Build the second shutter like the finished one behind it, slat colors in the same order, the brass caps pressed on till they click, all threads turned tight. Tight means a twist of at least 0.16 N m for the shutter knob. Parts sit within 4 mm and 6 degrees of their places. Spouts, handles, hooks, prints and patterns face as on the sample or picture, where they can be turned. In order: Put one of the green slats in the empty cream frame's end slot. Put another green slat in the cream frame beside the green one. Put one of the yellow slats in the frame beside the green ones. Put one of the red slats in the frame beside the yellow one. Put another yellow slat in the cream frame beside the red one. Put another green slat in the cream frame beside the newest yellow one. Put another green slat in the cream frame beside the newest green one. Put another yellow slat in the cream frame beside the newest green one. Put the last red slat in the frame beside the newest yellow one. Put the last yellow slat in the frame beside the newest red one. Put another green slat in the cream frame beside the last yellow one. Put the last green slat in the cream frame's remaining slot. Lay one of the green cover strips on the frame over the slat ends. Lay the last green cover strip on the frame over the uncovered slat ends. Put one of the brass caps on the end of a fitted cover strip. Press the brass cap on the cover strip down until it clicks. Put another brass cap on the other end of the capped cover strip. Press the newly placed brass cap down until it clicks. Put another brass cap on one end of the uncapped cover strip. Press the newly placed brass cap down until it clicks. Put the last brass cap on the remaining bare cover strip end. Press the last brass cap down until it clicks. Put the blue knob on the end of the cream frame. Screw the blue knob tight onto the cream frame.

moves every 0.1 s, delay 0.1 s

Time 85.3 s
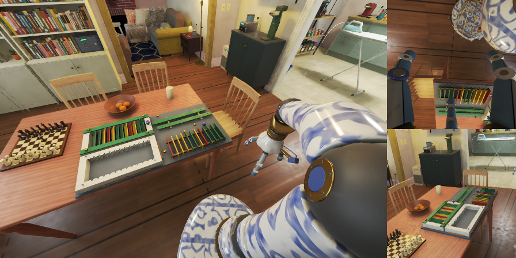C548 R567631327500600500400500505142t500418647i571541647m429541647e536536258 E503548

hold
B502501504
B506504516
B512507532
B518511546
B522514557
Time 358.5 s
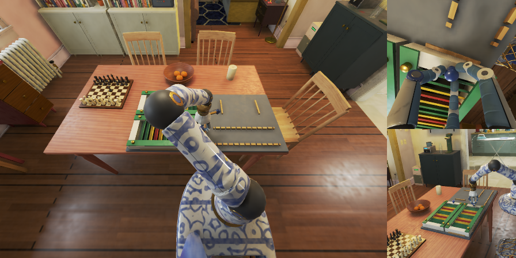C557 R510679364500600500482500402029t500478647i522505646m484517646e480569304 E500557

R500487500500495500500t500489500i507510500m488501500
R500476499500492500500m491500500
R501467498500489500500i502504500e506483485
R502463494500487500500i501502500
R502461490499486500500m499500500
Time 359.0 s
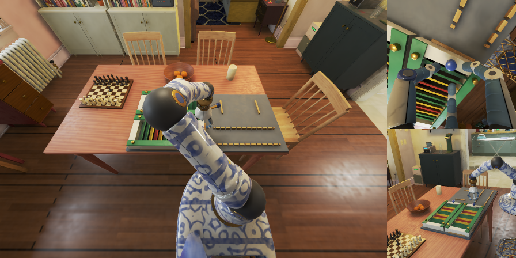C557 R510667363500600501496501400051t500466647i529516647m472517646e482563300 E500557

R503462484499486500500i500501500
R504464480499487500500
R505467478500488500500
R505470479499489500500
R503478484499492500500
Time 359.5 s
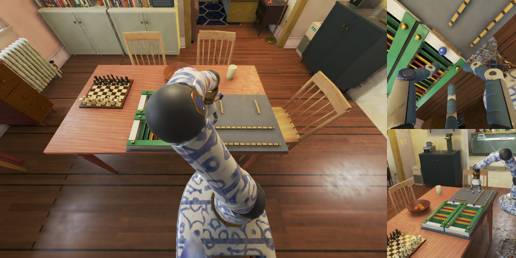C557 R512647354499600501521501402051t500466647i529517647m471517646e490549285 E500557

R502487490499495499500
R501493496
hold
R500500500
hold
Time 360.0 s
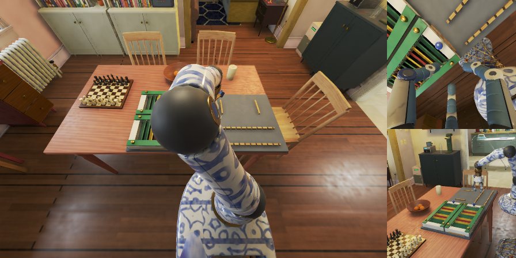C557 R513642350500600500527500404051t500466647i529517647m471517646e495545278 E500557

hold
hold
hold
hold
hold
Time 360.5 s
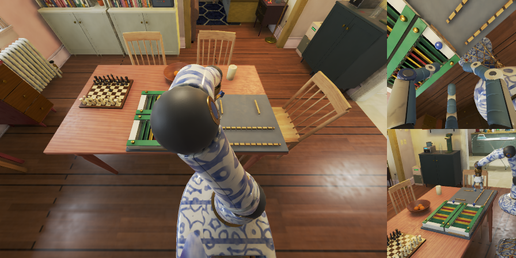C557 R513642350500600500527500404051t500466647i529517647m471517646e495545278 E500557

hold
hold
hold
hold
hold
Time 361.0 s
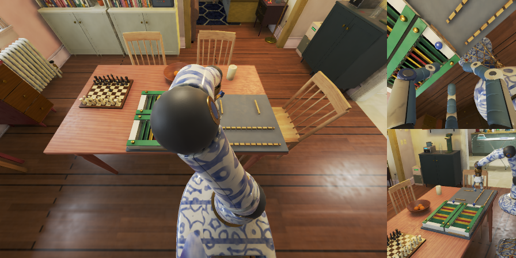C557 R513642350500600500527500404051t500466647i529517647m471517646e495545278 E500557

done
